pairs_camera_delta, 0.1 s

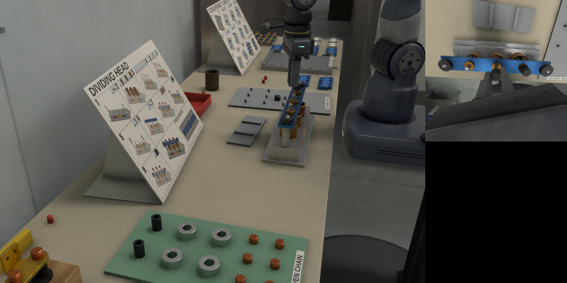R 218 -166 1139, 1 89 45, -6 -45 89, 20. Base. Camera 551, -1 -89 -46

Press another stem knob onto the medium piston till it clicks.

position x=+0 y=+0 z=+0 grip=-10
